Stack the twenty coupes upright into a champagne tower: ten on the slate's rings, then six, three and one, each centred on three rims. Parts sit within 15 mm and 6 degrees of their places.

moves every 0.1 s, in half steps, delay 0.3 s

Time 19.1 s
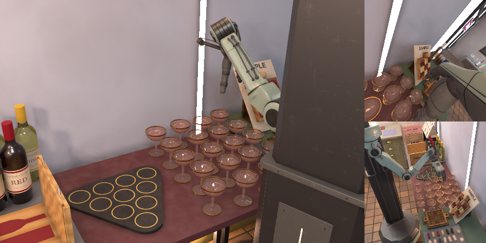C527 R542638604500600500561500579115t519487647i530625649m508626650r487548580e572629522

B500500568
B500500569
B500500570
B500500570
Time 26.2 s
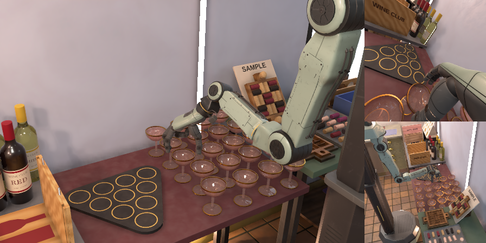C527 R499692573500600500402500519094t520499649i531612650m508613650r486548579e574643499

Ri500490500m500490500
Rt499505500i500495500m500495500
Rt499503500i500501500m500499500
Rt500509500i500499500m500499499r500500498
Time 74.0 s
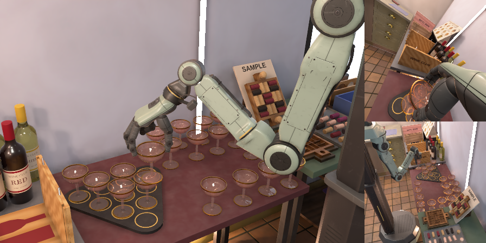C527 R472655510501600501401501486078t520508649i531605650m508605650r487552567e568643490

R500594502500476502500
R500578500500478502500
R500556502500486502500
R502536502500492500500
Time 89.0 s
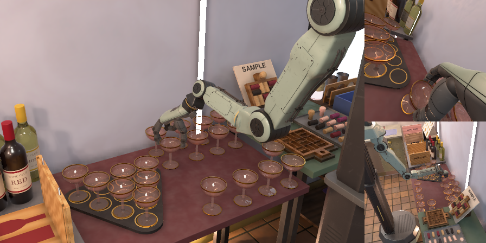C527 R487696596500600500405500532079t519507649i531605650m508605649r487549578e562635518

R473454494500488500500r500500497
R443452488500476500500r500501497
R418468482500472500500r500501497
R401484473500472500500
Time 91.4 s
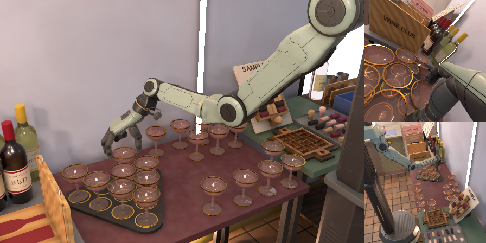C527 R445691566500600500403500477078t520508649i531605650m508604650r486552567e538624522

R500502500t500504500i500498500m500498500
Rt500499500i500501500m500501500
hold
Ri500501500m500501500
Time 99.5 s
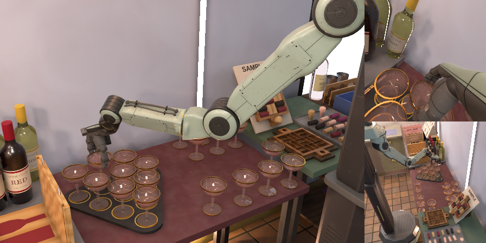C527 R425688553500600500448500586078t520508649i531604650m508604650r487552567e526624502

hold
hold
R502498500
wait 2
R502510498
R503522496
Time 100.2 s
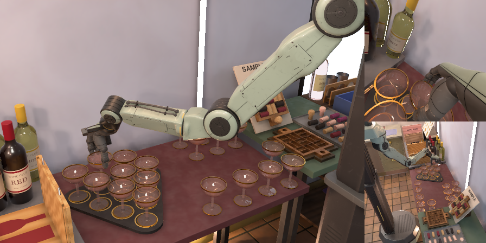C527 R426688553500600500448500586078t520508649i531604650m508604650r487552567e526624502

R503522494
R503516496
R502510498
R502506498t500510500i499495500m500495499
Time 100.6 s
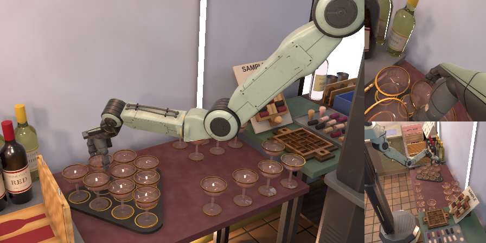C527 R426691552500600500448500586078t520508649i531604650m508604650r487552567e526624502

Rt500503500i500498500m500498500
Rt500499500i500501500m500501500
hold
Ri500501500m500501500
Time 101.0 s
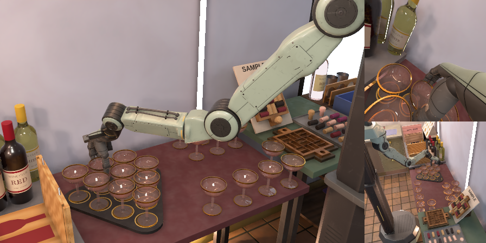C527 R426693552500600500448500586078t520508649i531604650m508604650r487552567e527624501

Rt500499500i500501500m500501500
Rt500498500i500503500m500503500
Rt500498500
Ri500502500r500499501
Rr500498506
R500496500r500497508
R500484500r500497508
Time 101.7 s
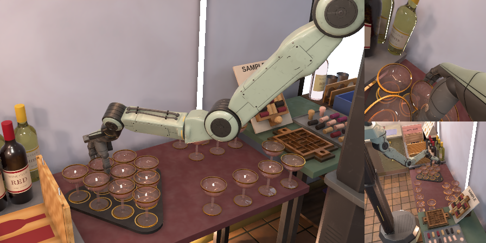C527 R426693552500600500448500586085t520504649i531608650m508608650r487552567e527624501

R503472505t500498500i500502500m500502500r500499506
R517464521500504500500t500496500i500505500m500505500r500500504
R534462541500510500500t500496500
R552472562500512500500
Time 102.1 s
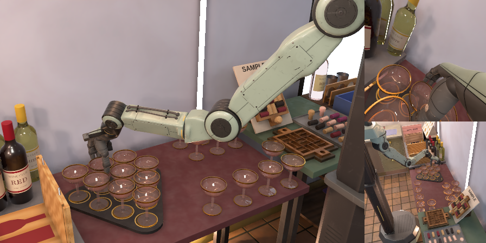C527 R426691552500600500448500586086t520503649i531609650m508608650r487548576e527625501

R564486576498512500500r500500501
R567496580498512500500
R565498578500512500500
R565500578502512500500
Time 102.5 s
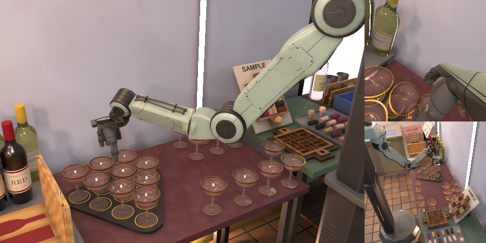C527 R435684562500600500454500589095t519499649i531613650m508613650r487549579e531627503

R567502578502514498500
R567502578500514498500
R565500582500512500500
R567502582500512500500
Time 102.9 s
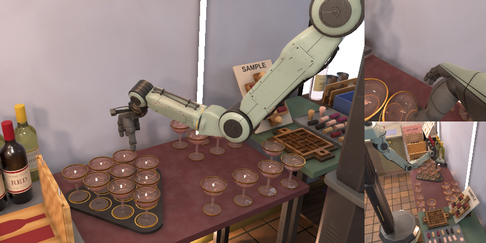C527 R450684580500600500463500593095t519499649i531613650m508613650r487549580e539630509

R567502580500512500500
R565500578502512500500
R565500578502512498500
R567502578500514498500
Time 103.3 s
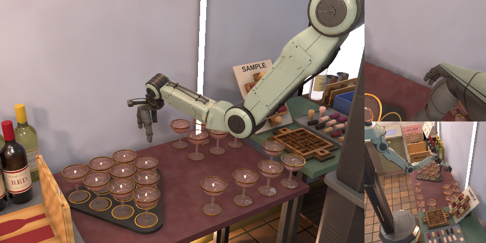C527 R465685598500600499472501596095t519499649i531613650m508613650r487549580e543630515

R567502580500514500500
R565504580502512500500
R564504576502512500500
R557508567502512500500
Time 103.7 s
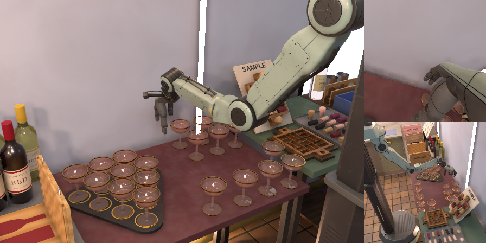C527 R480685616500600499482501598095t519499649i531613650m508613650r487549580e547628523

R547510555502512498500
R533514537500510498500
R517512521
R507508509
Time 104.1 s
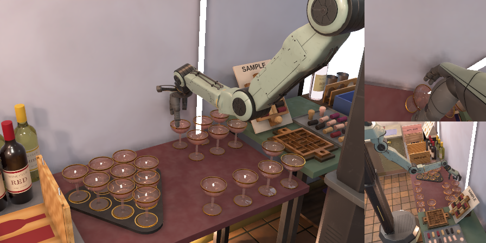C527 R493686632499600499491501600095t519499649i531613650m508613650r487549580e550625532

hold
hold
hold
hold
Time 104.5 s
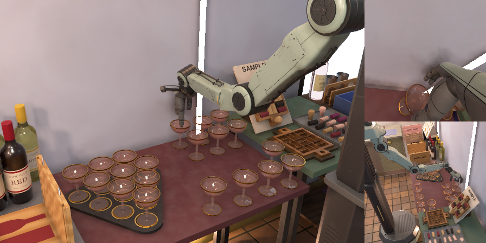C527 R496689637500600499494501600095t519499649i531613650m508613650r487549580e550622536

hold
hold
hold
R498502500
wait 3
R502514500
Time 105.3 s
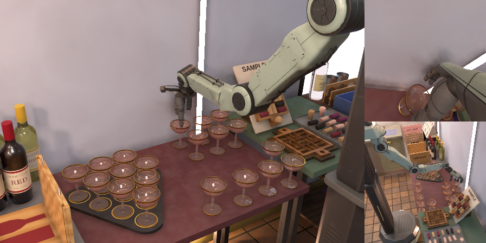C527 R496689637500600499494500600095t519499649i531613650m508613650r487549580e550622535

R502528500502502500500t500501500i500498500m500499500
R500532500t500503500m500498500r500500499
R498528498500500500500t500501500m500499500r500499500
R500518498t500503500i500496500m500496500r500499500
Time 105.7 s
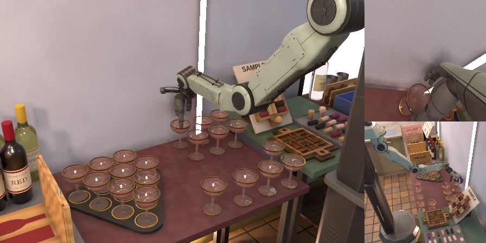C527 R496691637500600500494500600095t519499649i531613650m508613650r487549580e550622536

R500508500t500506500i500493500m500493500r500500501
Rt500509500m500490500
R500500500t500504500i500494500m500495500
Rt500499500i500499500m500499500
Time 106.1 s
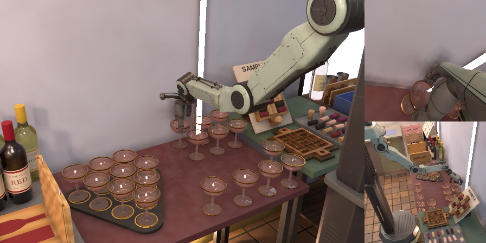C527 R496696636500600500495500600088t520502649i531609650m508610650r487548580e549621536

Rt500505500i499498500m500498499r500500499
Rt500511500i499496500m500496499r500500496
Rt500514500i499494500m500494499
R500498500r500500496
R500484500t500514500i500492500m500492500r500500497
R499468496500498500500r500500497
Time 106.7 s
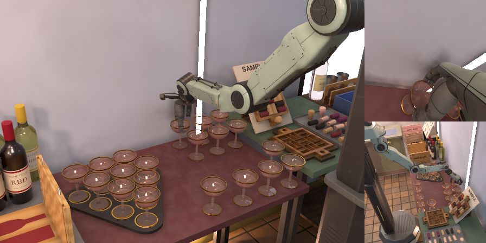C527 R496696637500600500494500600079t520507649i531604650m508604649r487548579e549621536

R486460474500488500500r500500497
R471460449500476500500r500501497
R458468427500470500500t501514500r500501497
R452478414500468500500
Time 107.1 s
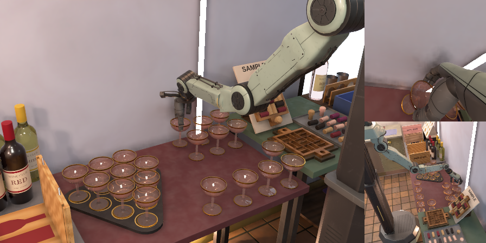C527 R496693636500600500494500600078t519507649i531604650m508604650r487548574e550622535

R451488408500466500500r500501497
R451492406498466500500
R449496406498468500500
R449498408498468500500r500502499
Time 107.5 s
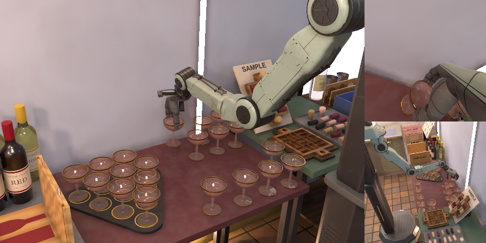C527 R488686621500600501473499596078t520507649i531604650m508604650r487549570e552630525

R449500408498468502500
R448502410498468502500
R455506419498468500500
R463506434500470500500
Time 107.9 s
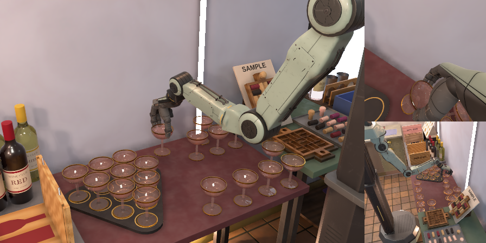C527 R477685600501600501450500587078t520507649i531604650m508604650r487551568e555635514

R476510456498478502500
R485512476498488502500
R494508489
R497502495500498500500
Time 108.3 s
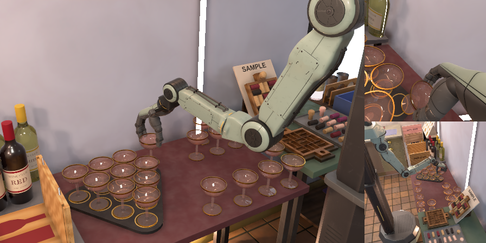C527 R467686582501600501431500572078t520507649i531604650m508604650r487552567e556637507

hold
hold
hold
hold
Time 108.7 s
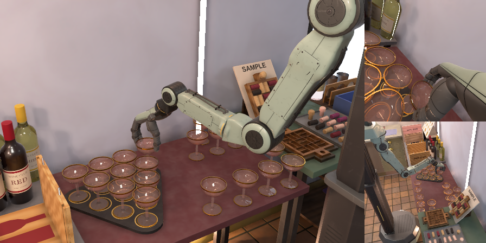C527 R465688579500600500427500568078t520507649i531604650m508604650r487552567e556637507

R502498500
R504498503
hold
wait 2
R499510496
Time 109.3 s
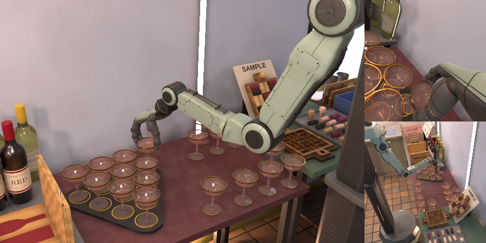C527 R465688579500600500427500568078t520507649i531604650m508604650r487552567e556637507

R497522493
R499524494
R499516496
R499510496
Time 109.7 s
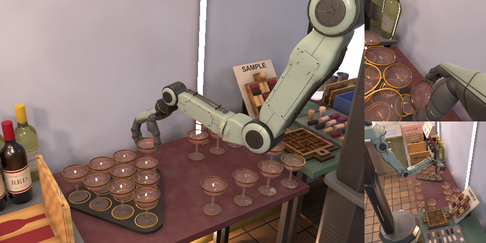C527 R465689579500600500427500568078t520507649i531604650m508604650r487552567e556638507

R500508498t501511500i499495500m500495499
Rt500504500i500498500m500498500
Rt500499500i500501500m500501500
hold
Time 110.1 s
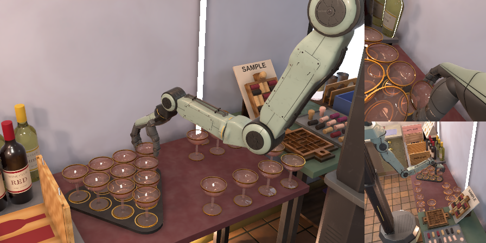C527 R465693578500600500427500568078t520507649i531604650m508604650r487552567e556638506

Rt500499500i500501500m500501500
Ri500501500m500501500
Rt500497500i500503500m500503500
hold
Ri500502500r500499501
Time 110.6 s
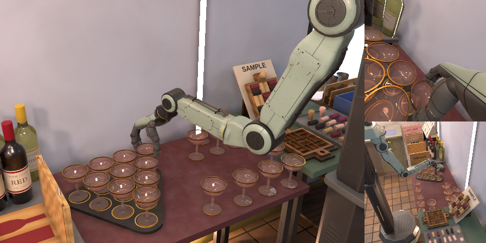C527 R465693578500600500427500568082t520505649i531605650m508605650r487552567e556638506

Rt499501500r500498506
R500496500i499501500r500497508
R500484500r500498508
R502472500t500499500i500502500m500502500r500499506
